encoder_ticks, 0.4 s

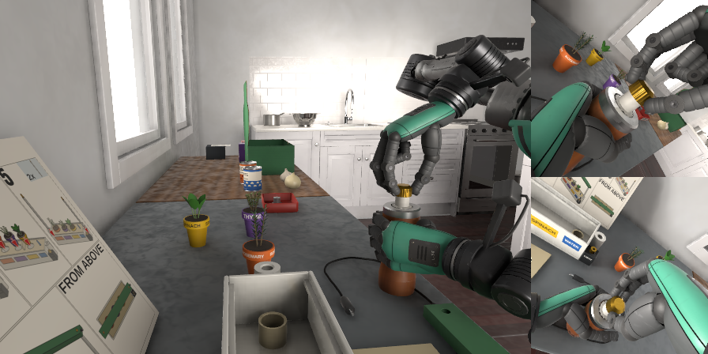R joints 131 53 -98 138 72 -84 88, 435 -102 174, 6 1 -100, 100 -3 6, 20, tips 14 30 123, 23 64 125, 6 64 125, -10 42 56, -22 42 51. L joints 24 19 -42 118 54 -26 60, 430 -146 106, -17 -98 -3, -98 17 -1, 9, tips 16 -33 123, 21 -62 124, 4 -53 123, -12 -59 122, -26 -63 108. Torso joints 165. Base. Camera 683 412 299, -6 -98 -20, -100 6 -1
3542,2655,931,3615,2865,1091,3048,20,14,30,123,23,64,125,6,64,125,-10,42,56,-22,42,51,2317,2262,1573,3389,2661,1747,2729,9,16,-33,123,21,-62,124,4,-53,123,-12,-59,122,-26,-63,108,165,0,0,2048

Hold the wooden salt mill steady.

3644,2390,830,3452,3068,863,3572,5,15,34,123,23,62,124,6,62,124,-10,42,56,-21,41,52,2319,2262,1572,3386,2666,1747,2728,0,16,-49,118,22,-56,123,4,-53,123,-12,-59,122,-27,-61,108,165,0,0,2048
